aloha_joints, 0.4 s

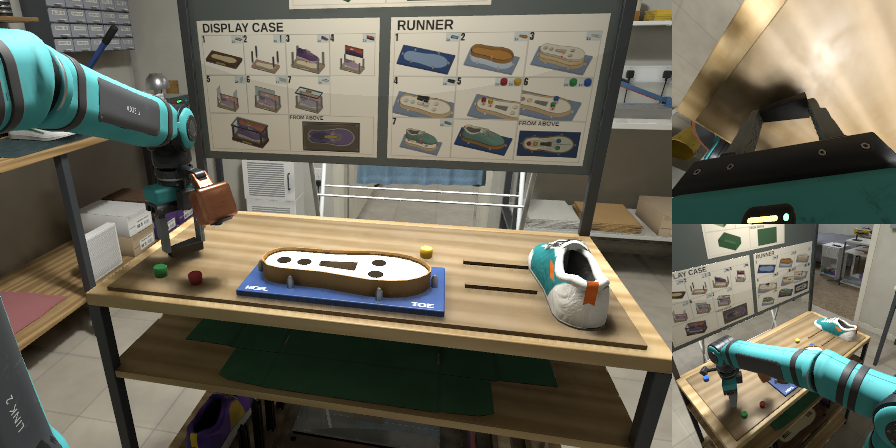R joints 11 -9 116 0 73 129, 542 -92 48, 0 0 -100, 64 -77 0, 64. Camera -355 -292 423, 92 -11 -37, -12 -99 -1
[0.190, -0.157, 2.032, 0.002, 1.268, 2.260, 0.58]

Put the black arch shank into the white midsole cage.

[0.375, -0.206, 1.959, -0.001, 1.387, 2.406, 0.49]
